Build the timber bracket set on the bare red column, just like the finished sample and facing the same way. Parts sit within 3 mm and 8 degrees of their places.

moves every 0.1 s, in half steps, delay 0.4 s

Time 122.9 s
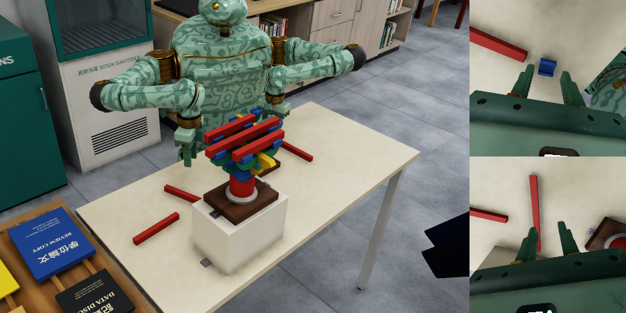C535 R465684502500600501531499595034e402645532 L535704585499600499416500555045e603637605

R498522502
hold
hold
hold
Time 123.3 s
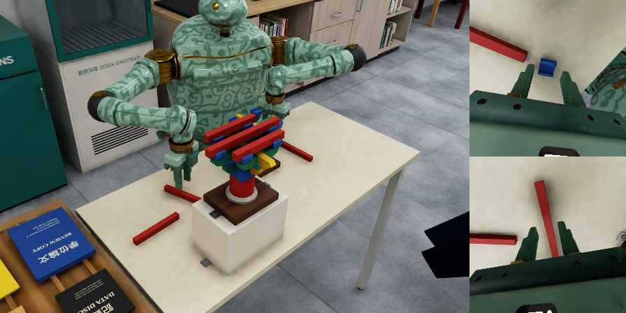C535 R461700497500600500548499588034e400654533 L535704585500600499416500555045e603637605

R500498500
hold
L500500500
hold
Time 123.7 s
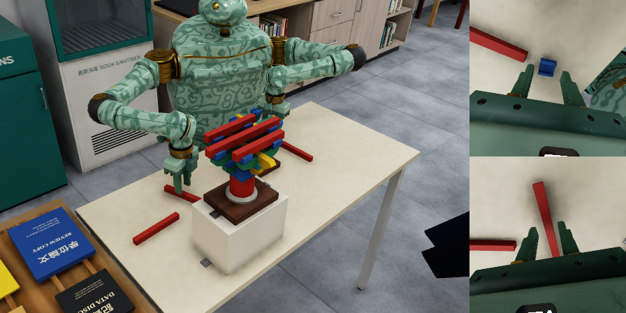C535 R460703497500600501549499587034e399656533 L535704585500600499416500555045e603637605

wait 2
L500514502
L500528502500500498500
L500530502
L500524502
L500514502
L500506500
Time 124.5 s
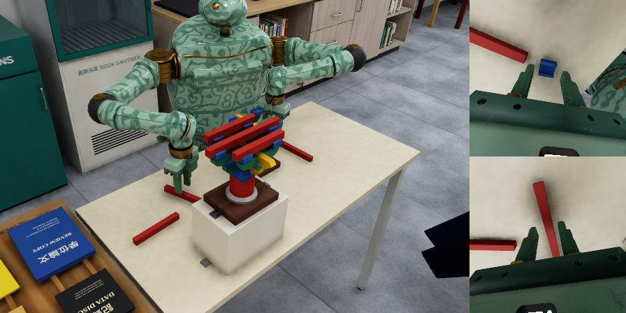C535 R460703497500600501549499587034e399656533 L535705585500600499416500555045e603638605

hold
hold
L500500502500500500460
L500500502500500500460
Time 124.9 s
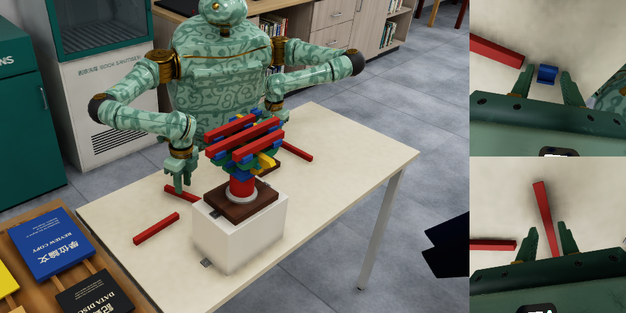C535 R460703497500600501549499587034e399656533 L535711585500600500416500555045e603641603

L500498500500500500460
L500498500
L500496502
L500482502
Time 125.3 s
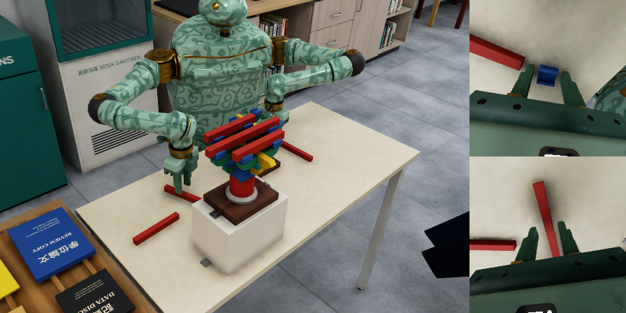C535 R460703497500600501549499587034e399656533 L535711584500600499416501555041e603641603

L500464500500498500500
L500450500500490500500
L498442498500480500500
L499440496500472500500
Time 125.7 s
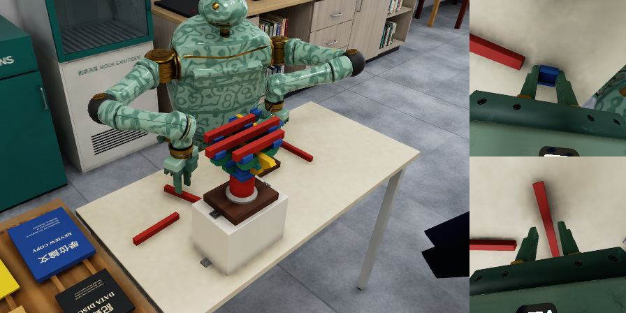C535 R460703497500600501549499587034e399656533 L535710585500600500416500555028e603641603

L499446494500466500500
L499450490500464500500
L498450488500466500500
L496450485500466500500
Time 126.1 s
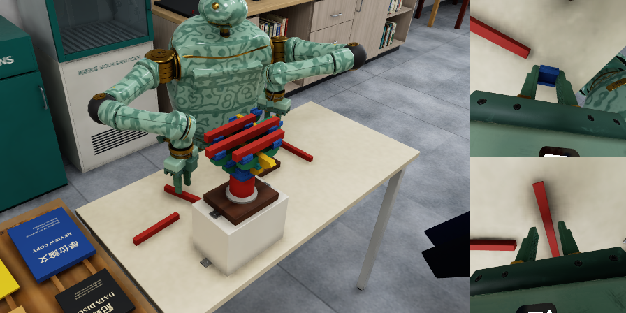C535 R460703497500600501549499587034e399656533 L535699584500600499411501545028e603635605

L496450483500466500500
L497452481500466500500
L497454477500466500500
L496456475500466500500
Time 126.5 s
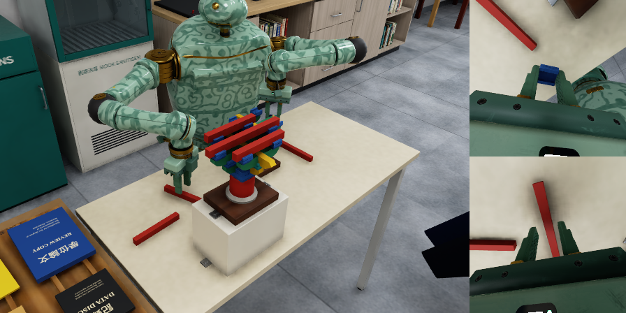C535 R460703497500600501549499587034e399656533 L535686581500600499401500517028e602629606

L496458471500464500500
L496460469500464500500
L497460467500466500500
L495462465498466500500
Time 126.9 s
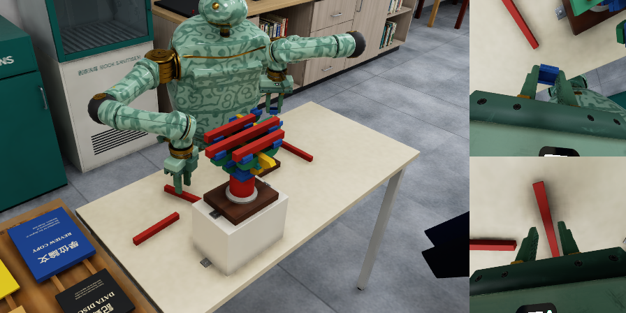C535 R460703497500600501549499587034e399656533 L534676576500600499400500490028e600624606

L495466463498466500500
L496472459500466500500
L494476457500466500500
L494484457498468500500
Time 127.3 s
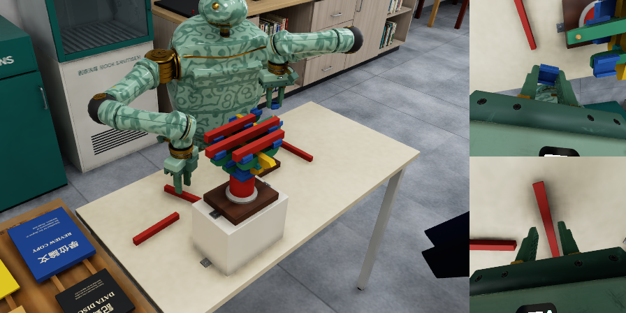C535 R460703497500600501549499587034e399656533 L533668570500600500406500467028e597621604

L494496459498472500500
L494514469498480500500
L497524479498488500500
L499516490
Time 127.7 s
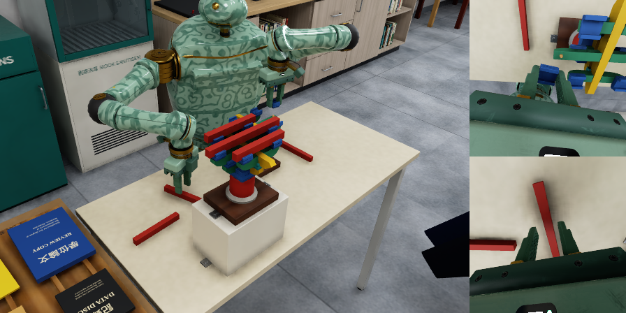C535 R460703497500600501549499587034e399656533 L532662560499600500418499443028e592617601

hold
L500500502500500500500
hold
R500502502
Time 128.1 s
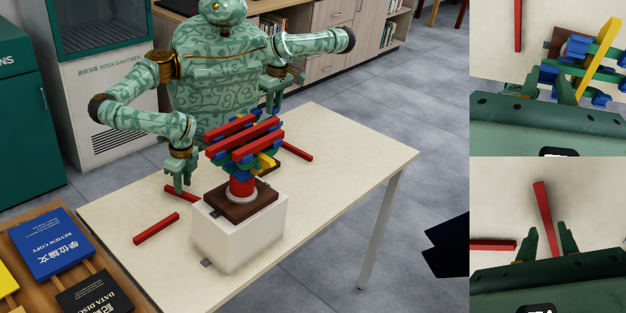C535 R460703497500600501549499587034e399656533 L531665554500600499426499433028e589619597

R500516502498500500500 L502502502502500500500
R500530502 L501504504504498501500
R500532502 L502506502
R500528502 L502508502
R500518502 L500508502
